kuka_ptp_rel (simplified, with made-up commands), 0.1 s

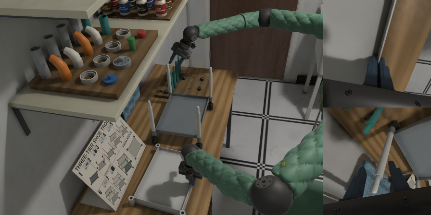R joints 70 46 -71 92 68 -64 -27, 949 -236 277, 46 26 -85, -86 35 -36, 43. L joints 82 60 -113 104 -102 62 -45, 697 393 40, 0 0 -100, -100 6 0, 3. Torso joints 777. Base. Camera 446 1259 1298, 29 -70 -65, -95 -30 -10

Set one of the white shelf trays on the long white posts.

R: PTP_REL {A1 -0.29, A2 0.34, A3 -0.67, A4 0.58, A5 -2.04, A6 1.32, A7 -2.54}
L: PTP_REL {A1 0.12, A2 0.09, A3 0.06, A4 0.15, A5 0.05, A6 0.16, A7 0.01}
L: GRIP(0.0)
